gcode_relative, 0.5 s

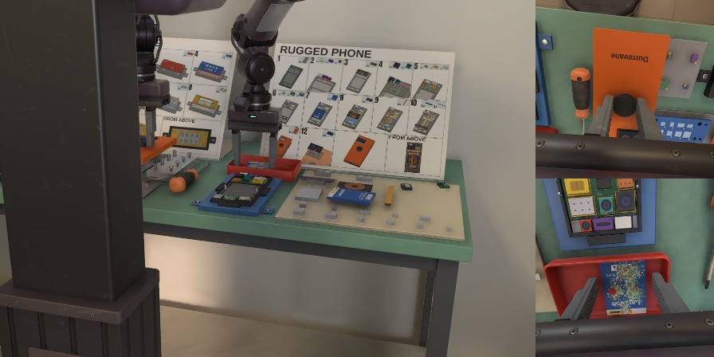R 567 -36 880, 0 0 -100, 0 100 0, 68. L 411 160 952, 0 0 -100, 0 100 0, 28. Base. Camera -723 -377 1283, 92 22 -31, 24 -97 2

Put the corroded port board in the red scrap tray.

T1 G91 G1 X-60.0 Y-3.4 Z52.2 A0.1 B-0.2 C31.5 S67.9
T2 G91 G1 X-0.1 Y-0.7 Z0.2 A0.0 B0.0 C0.0 S0.1
